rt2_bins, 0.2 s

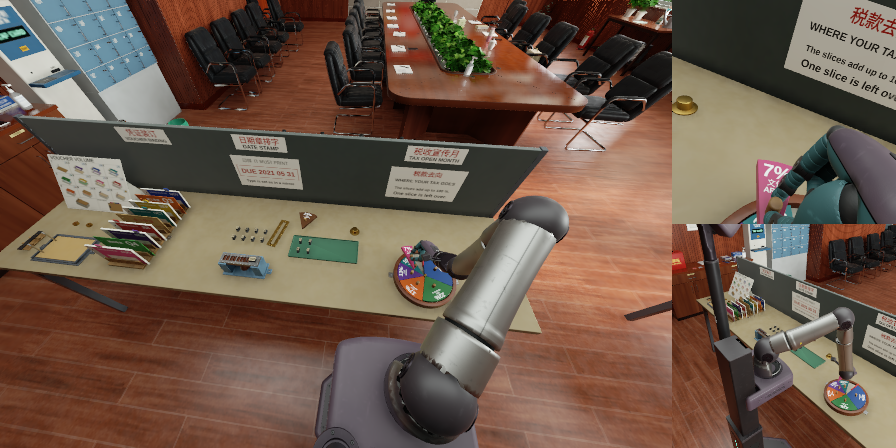R 559 -94 924, 13 39 -91, 99 5 15, 2, tips 15 32 124, 16 54 126, 7 45 63, -10 43 56, -22 42 51. Base. Head 8 51. Camera 18 163 1757, 62 9 -78, 14 -99 0

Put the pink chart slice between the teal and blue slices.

0 139 105 122 127 127 129 255 128 128 128 128 128 128 128 128 128 128 128 128 128 128 128 128 128 128 128 128
